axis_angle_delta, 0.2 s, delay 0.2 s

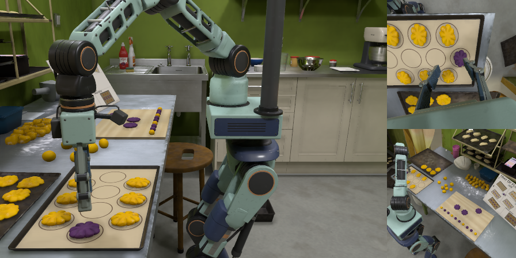R 386 508 78, 1 1 -100, -25 97 0, 70. Base. Camera 168 1157 419, -1 -96 -29, -100 1 1

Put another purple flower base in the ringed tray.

position: 0.4 -10.5 1.1; rotation: -0.05 0.07 -1.00 3.8; gripper: 7.2
base: 0.0 0.0 0.0
